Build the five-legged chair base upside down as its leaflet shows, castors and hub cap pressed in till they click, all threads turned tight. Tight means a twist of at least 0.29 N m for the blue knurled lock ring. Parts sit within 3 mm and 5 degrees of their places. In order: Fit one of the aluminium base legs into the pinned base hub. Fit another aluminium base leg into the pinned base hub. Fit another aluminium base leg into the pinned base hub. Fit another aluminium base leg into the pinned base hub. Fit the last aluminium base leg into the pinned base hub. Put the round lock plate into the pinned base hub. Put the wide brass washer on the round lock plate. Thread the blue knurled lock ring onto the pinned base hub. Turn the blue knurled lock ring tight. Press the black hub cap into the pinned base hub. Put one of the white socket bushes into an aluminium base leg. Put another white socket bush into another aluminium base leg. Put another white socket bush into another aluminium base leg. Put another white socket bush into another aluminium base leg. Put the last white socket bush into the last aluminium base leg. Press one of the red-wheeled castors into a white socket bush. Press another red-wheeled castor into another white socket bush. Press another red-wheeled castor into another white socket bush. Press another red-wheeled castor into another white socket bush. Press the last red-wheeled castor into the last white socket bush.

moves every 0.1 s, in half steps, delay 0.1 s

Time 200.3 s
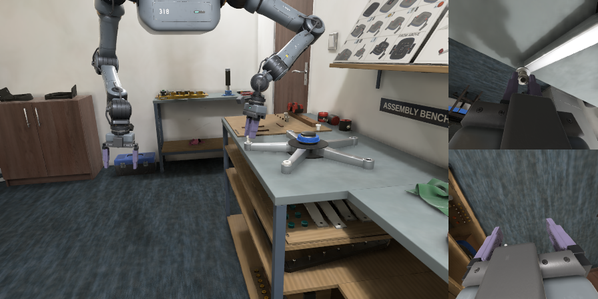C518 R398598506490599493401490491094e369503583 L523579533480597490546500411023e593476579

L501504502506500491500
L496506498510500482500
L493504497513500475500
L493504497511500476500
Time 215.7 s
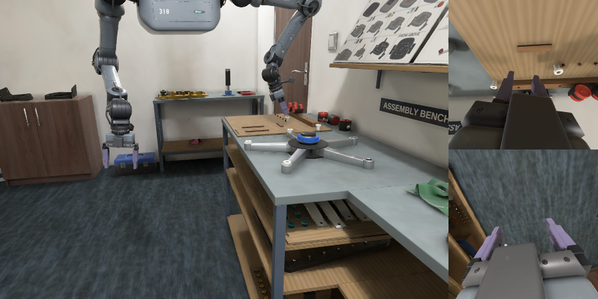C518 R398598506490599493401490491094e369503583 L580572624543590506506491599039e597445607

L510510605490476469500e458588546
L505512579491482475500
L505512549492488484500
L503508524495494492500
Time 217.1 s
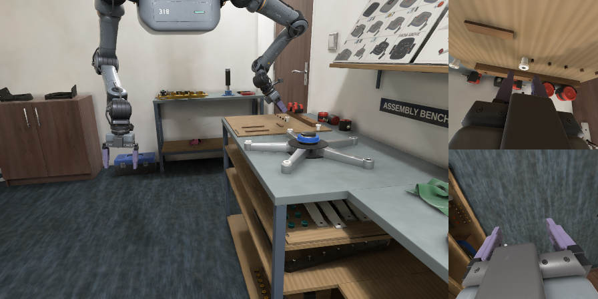C518 R398598506490599493401490491094e369504583 L583574647561579508487500599039e587465619

L500500500
L508508502
L518522503
L524532501
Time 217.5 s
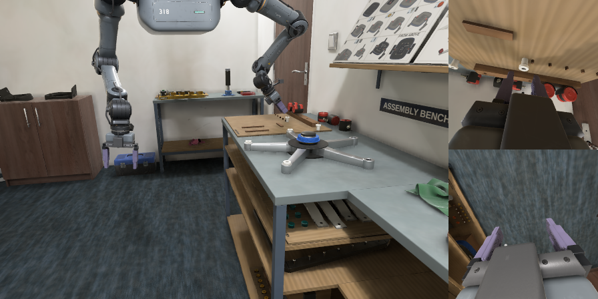C518 R398598506490599493401490491094e369504583 L584576647561579508487500599039e587465619

L523532502
L520526502
L515518502
L511510502
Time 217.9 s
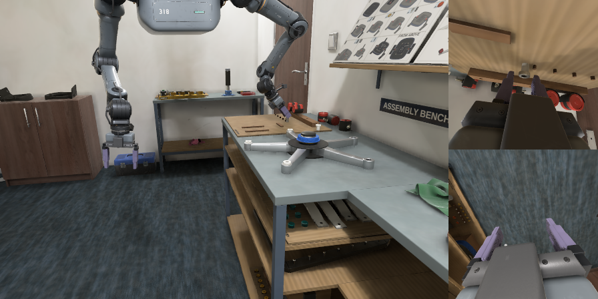C518 R398598506490599493401490491094e369504583 L589582647561579507487501599039e586467618

L503504501
L500502500
L500500500502500499461
L500500500
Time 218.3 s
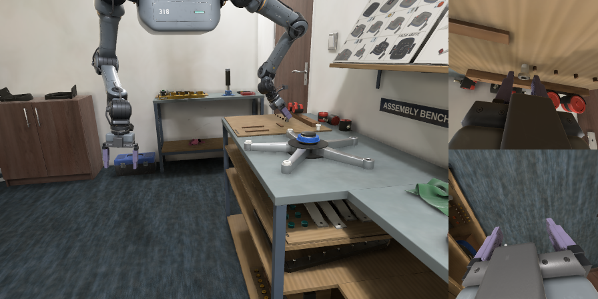C518 R398598506490599493401490491094e369504583 L589583648561579508487500599039e586467618

hold
hold
hold
hold
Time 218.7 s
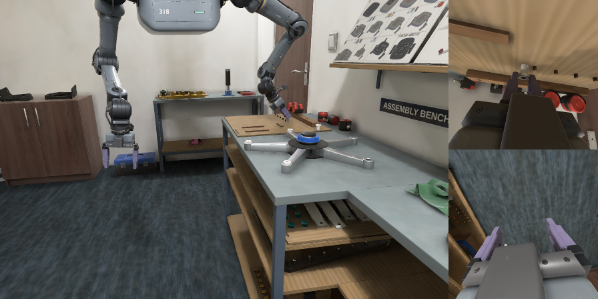C518 R398598506490599493401490491094e369504583 L589583648561578508487500599023e586467618

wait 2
L501472497
L501446487500502500500
L510446449498508501500
L516462407497512499500
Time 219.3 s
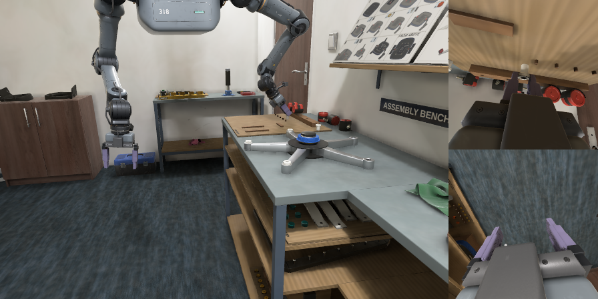C518 R398598506490599493401490491094e369503583 L589577646561579508487500599023e588463617

L520478378498514497500
L522488370498516497500
L520494371496518498500
L522494370496518498500
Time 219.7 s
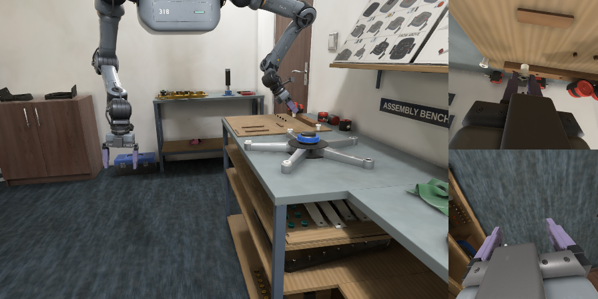C518 R398598506490599493401490491094e369504583 L594571622563578501498501600023e594455611

L521496368498516497500
L521496368498514497500
L522498370498514497500
L520498371498516497500
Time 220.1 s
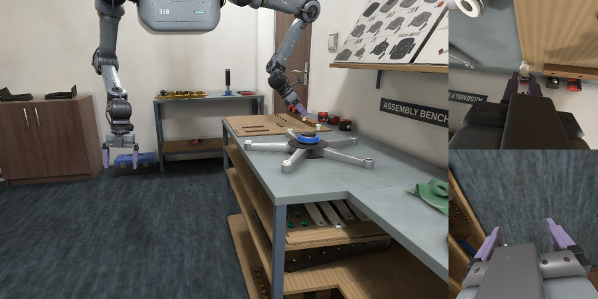C518 R398598506490599493401490491094e369504583 L598570593564576491510503599023e596452607

L519498369498516497500
L519500369498514497500
L520500371498514497500
L520498371497514495500
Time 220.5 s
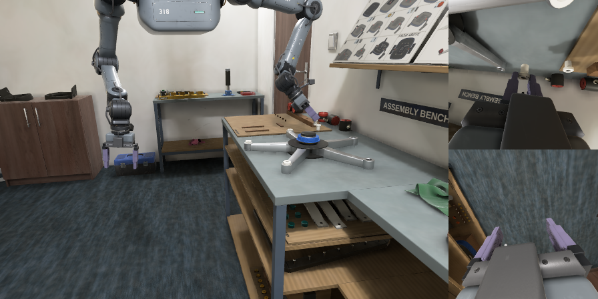C518 R398598506490599493401490491094e369503583 L603570563565574483522503598023e597453603

L520498371498514494500
L519500369498514494500e497540469
L519500369498514494500
L521500368498514494500
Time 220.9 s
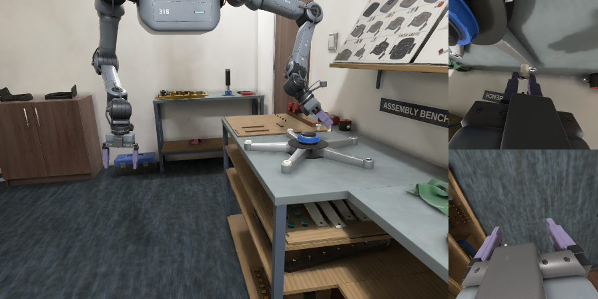C518 R398598506490599493401490491094e369503583 L608570534566571475532503595023e597461598

L520502371498514494500
L518504372498514494500
L518506372498514494500
L520506371497514492500
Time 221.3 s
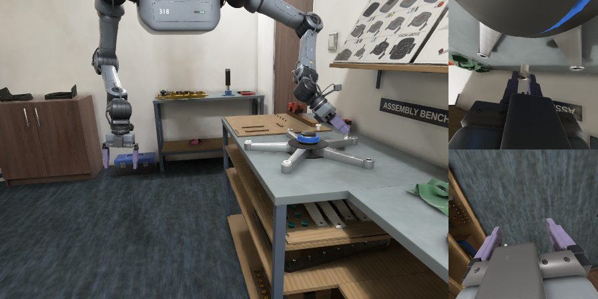C518 R398598506490599493401490491094e369503583 L613570505567567467542502591023e594473588

L519506377497512492500
L515508386497512492500
L512508412498510494500
L509506440500506496500
